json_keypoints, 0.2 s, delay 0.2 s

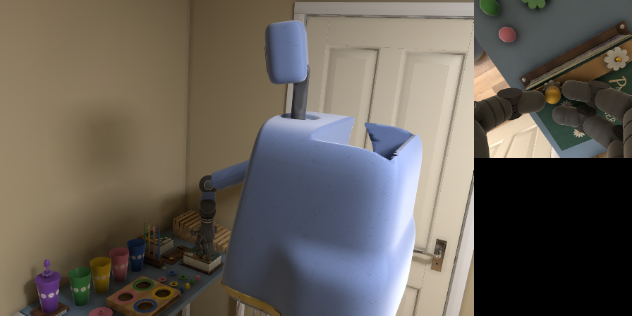R 639 -476 66, -1 1 -100, 86 -52 -1, 12, tips 0 -20 158, 15 19 160, -15 10 158. Base. Camera -346 992 1034, 48 -84 -26, -86 -51 6
{"arm": {"points": [640.1, -477.2, 185.7, 625.8, -467.7, 65.8, 653.1, -484.3, 65.5], "thumb": [0.0, -20.0, 158.2], "index": [15.2, 18.7, 160.0], "middle": [-15.2, 10.3, 158.0]}, "base": [0.0, 0.0, 0.000]}

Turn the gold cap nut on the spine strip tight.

{"arm": {"points": [644.8, -477.3, 185.8, 625.8, -480.7, 65.9, 662.7, -472.3, 65.8], "thumb": [0.0, -21.4, 158.2], "index": [15.2, 20.0, 160.2], "middle": [-15.2, 18.5, 159.1]}}
